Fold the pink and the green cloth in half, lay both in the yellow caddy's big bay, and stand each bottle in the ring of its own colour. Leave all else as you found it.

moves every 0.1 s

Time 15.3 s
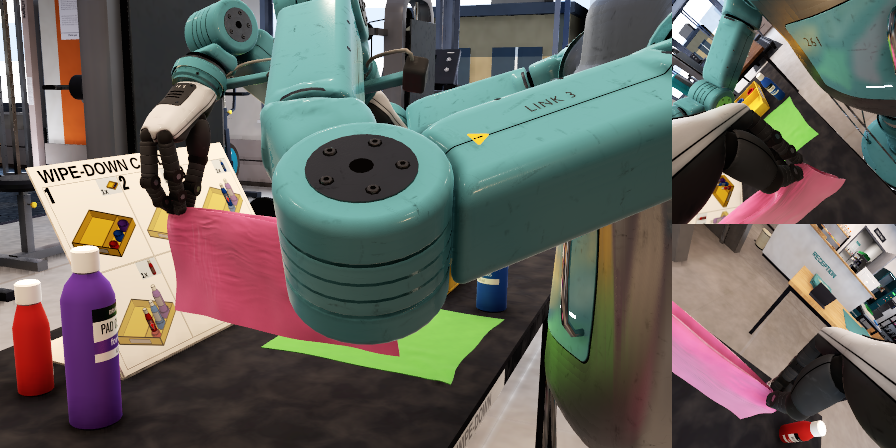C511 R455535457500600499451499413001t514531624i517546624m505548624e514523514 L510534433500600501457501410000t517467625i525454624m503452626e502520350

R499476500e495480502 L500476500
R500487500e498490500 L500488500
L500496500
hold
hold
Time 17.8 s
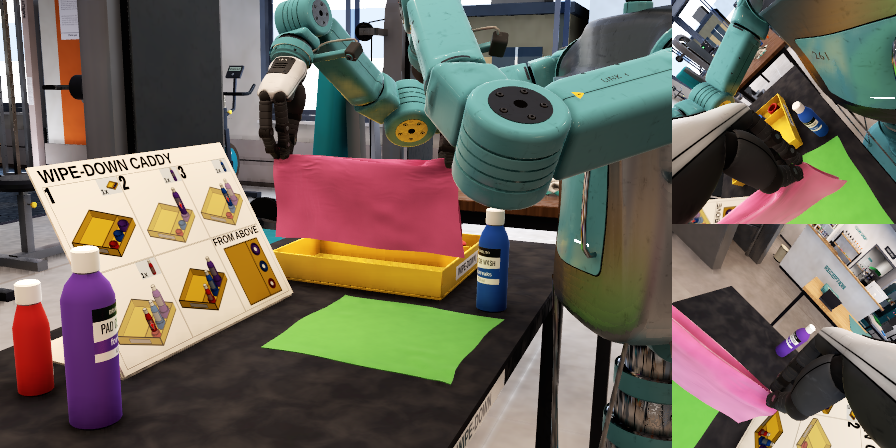C511 R481528523500600499462499408001t514531624i517546624m505548624e532517587 L539528506500600501469501405000t517467625i525454624m503452626e539516424

B486445511
B487450511
B489456510
B491463508
B493471506
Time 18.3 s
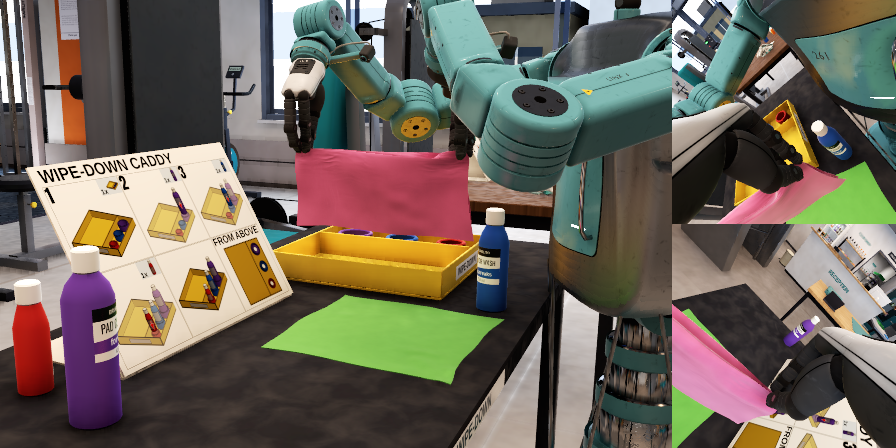C511 R487528544500600498465498406001t514531624i517546624m505548624e536517610 L546528529500600501472501404000t517467625i525454624m503452626e550516447

B494478504
B496486503
hold
hold
hold
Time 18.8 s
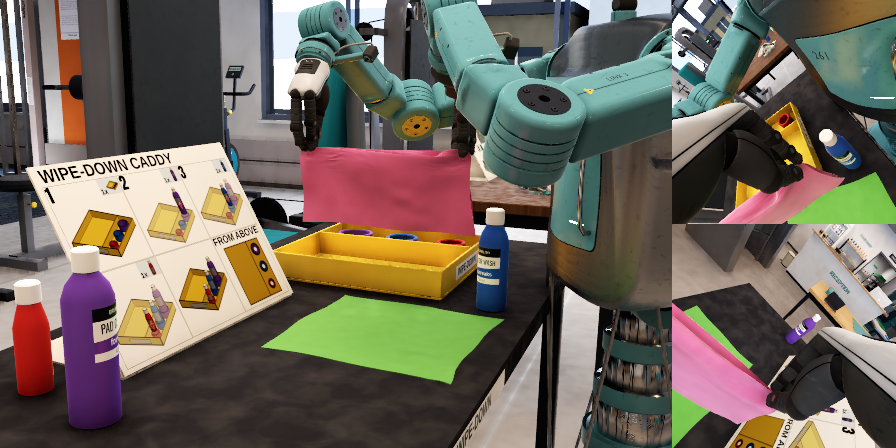C511 R489528549500600498466498406001t514531624i517546624m505548624e537517616 L548528535500600501473501404000t517467625i525454624m503452626e552516453

hold
hold
hold
hold
hold
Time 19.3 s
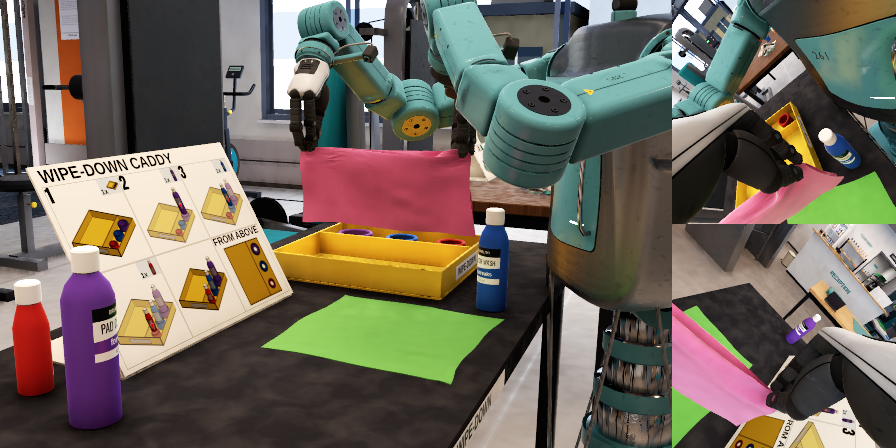C511 R489528549500600499466499406001t514531624i517546624m505548624e537517616 L548528535500600501473501404000t517467625i525454624m503452626e552516453

hold
hold
hold
hold
hold
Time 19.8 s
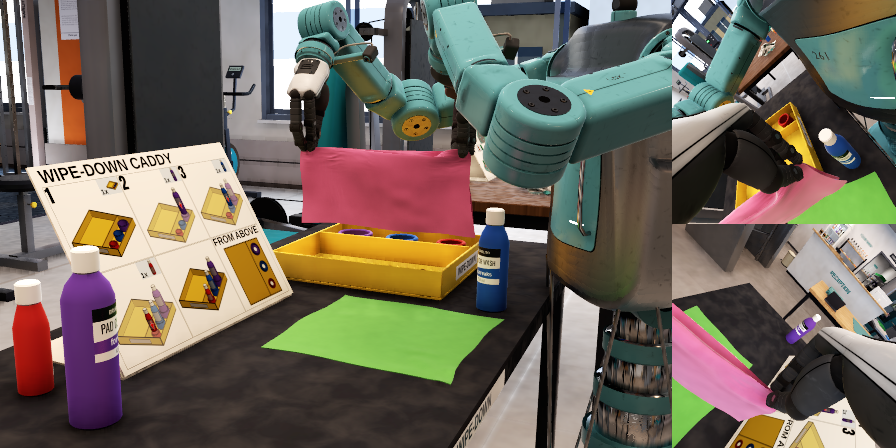C511 R489528549500600498466499406001t514531624i517546624m505548624e537517616 L548528535500600501473501404000t517467625i525454624m503452626e552516453

hold
hold
hold
R495498514500502500500 L493498509500502500500
R490496529500504500500 L485497518500504500500
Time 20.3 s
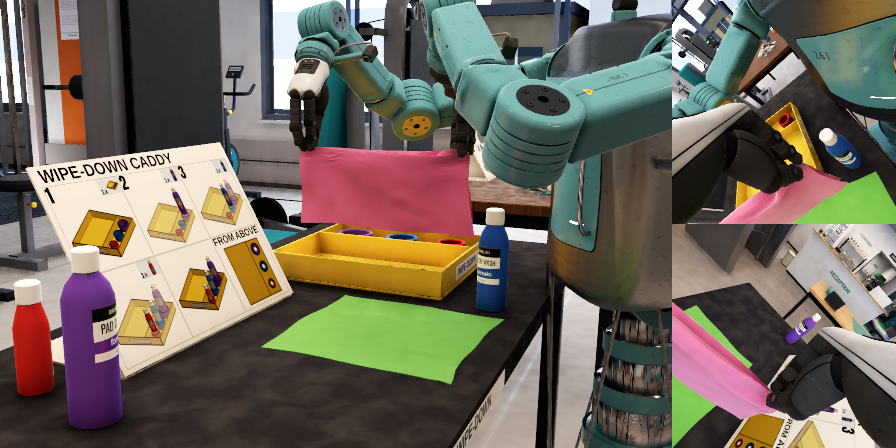C511 R488528551500600499465499406001t514531624i517546624m505548624e537517617 L547527536500600501472501404000t517467625i525454624m503452626e551516454

R485495542500505500500 L479495526500505500500
R483495547500505500500 L477495529500505500500
R483494548500506501500 L477494530501506500500
R484494546500506501500 L477495529501506500500
R487495538501505500500 L481495524500505501500
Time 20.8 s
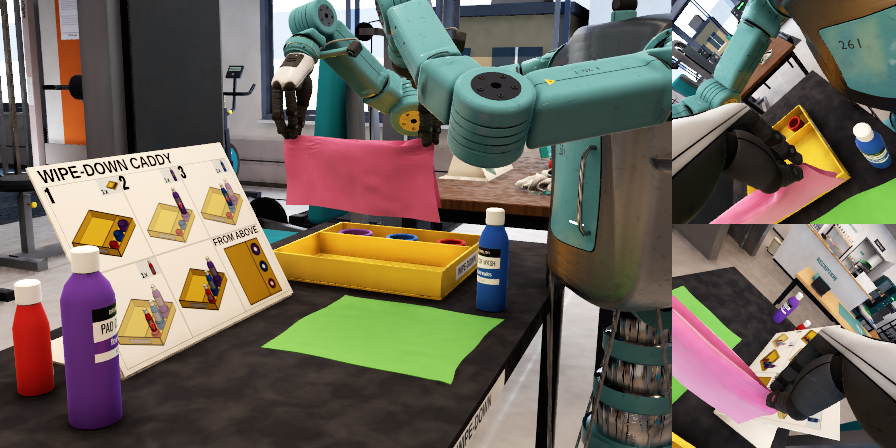C511 R480525574499600498456498410001t514531624i517546624m505548624e538516629 L535525551501600501462502407000t517467625i525454624m503452626e543512472

R490496528501503500500 L486497517500503501500
R495498515 L492498508
R498499505500501500500
R500500500 L500500500
R500500499
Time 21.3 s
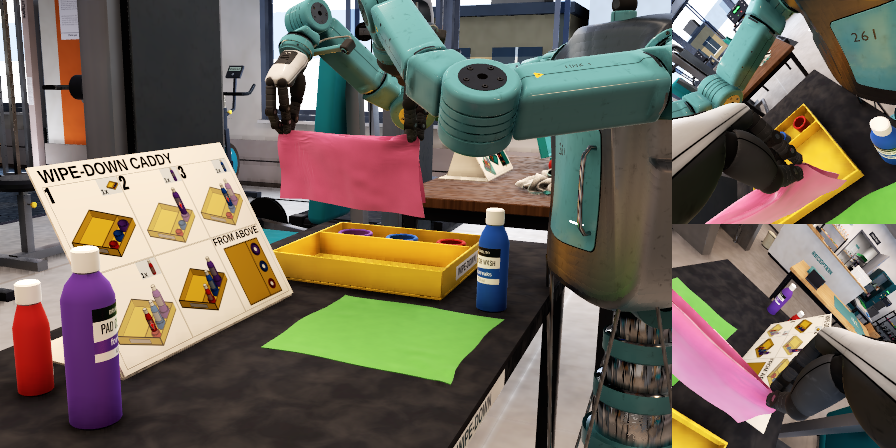C511 R477524582499600499453498412001t514531624i517546624m505548624e539514632 L531524556500600501460501408000t517467625i525454624m503452626e542510477

hold
hold
hold
R500500499
hold
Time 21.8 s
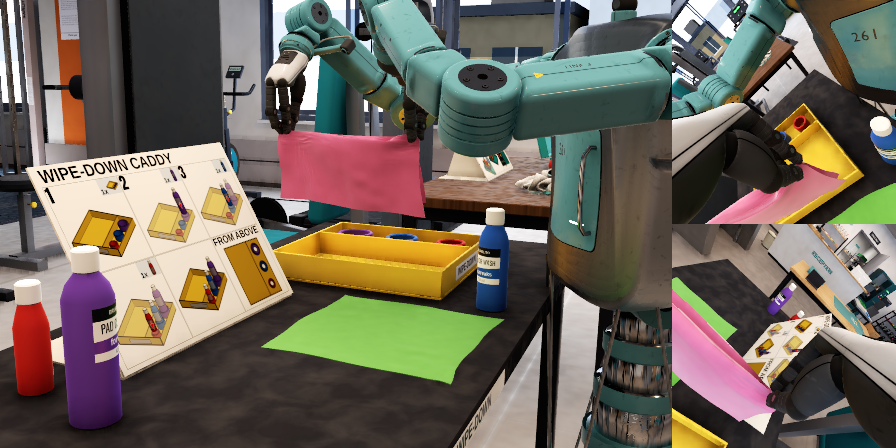C511 R477524582499600499453499412001t514531624i517546624m505548624e539514632 L531524556500600501460501408000t517467625i525454624m503452626e542510477

hold
hold
hold
hold
hold
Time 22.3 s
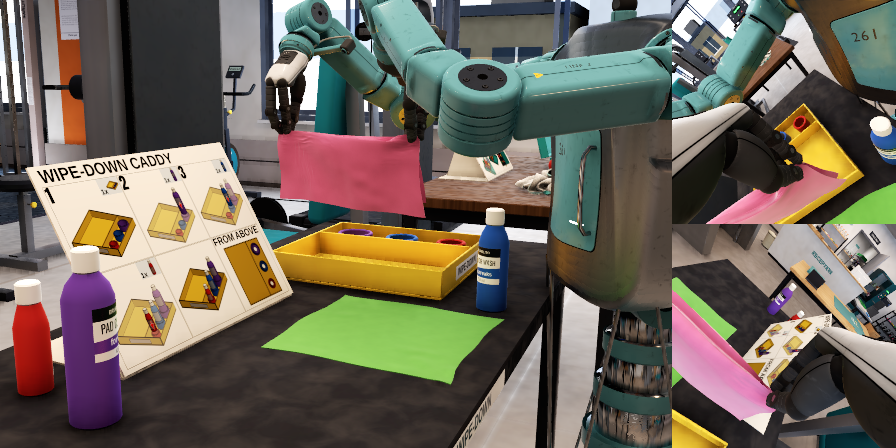C511 R477524582499600499453499412001t514531624i517546624m505548624e539514632 L531524556500600501460501408000t517467625i525454624m503452626e542510477

hold
hold
R499512500 L500512500
R499525500 L500524500500501500500
R499531501 L499530500
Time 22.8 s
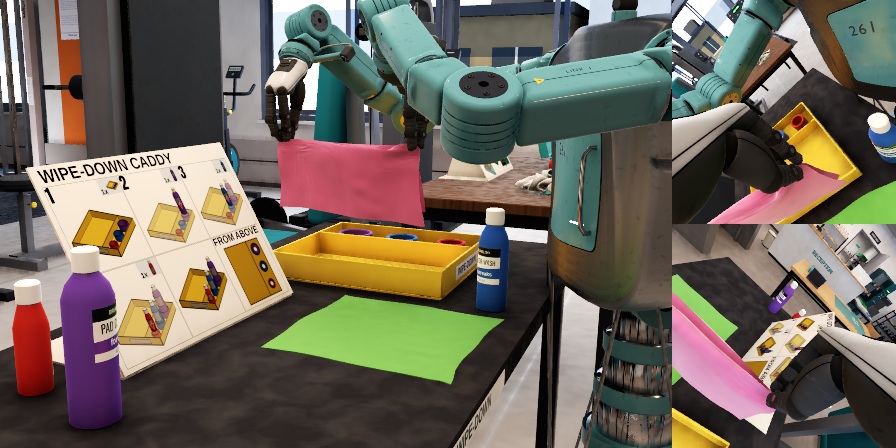C511 R477529582499600499453499412001t514531624i517546624m505548624e540517633 L531529556500600501459501409000t517467625i525454624m503452626e542514476

R499530501 L499530500
R500531500 L500531500
R500531500 L499531500
R499531501 L499531500
R500530502 L500530502
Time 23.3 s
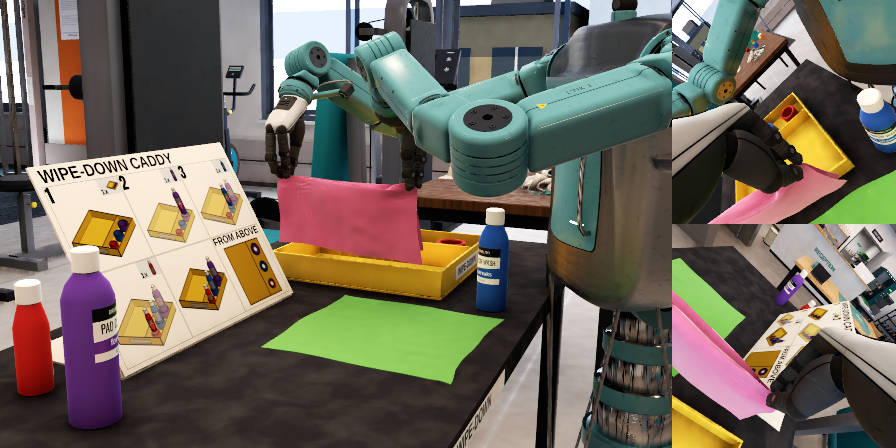C511 R476545582499600499453499412001t514531624i517546624m505548624e543527634 L531545556500600501459502409000t517467625i525454624m503453625e545523475

R503527508 L504527508e504512502
R507523515 L507523515e502509507
R511518523 L511517523
R513514527 L513513527
R513512528 L513513527
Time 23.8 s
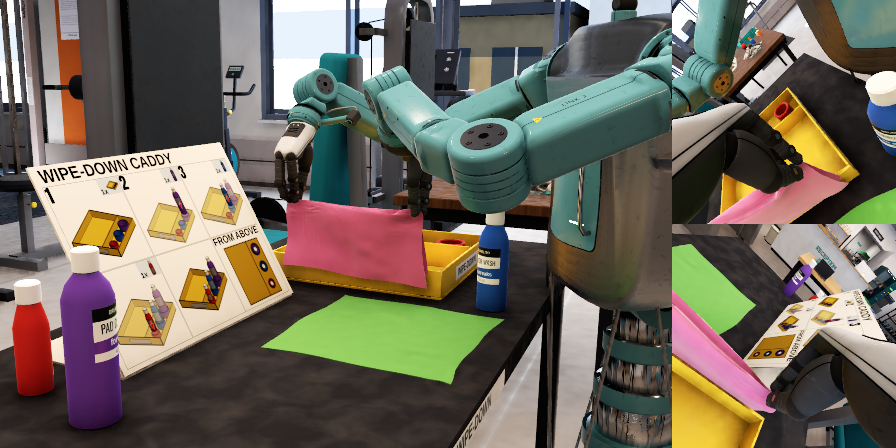C511 R480556589499600499453498412001t514531624i517546624m505548624e550534642 L534556563500600501459501409000t517467625i525454624m503453625e546528480

R513514526 L513515526
R512518524 L512518524
R511521523 L511520523
R510523521 L510522521
R509524520 L510524520
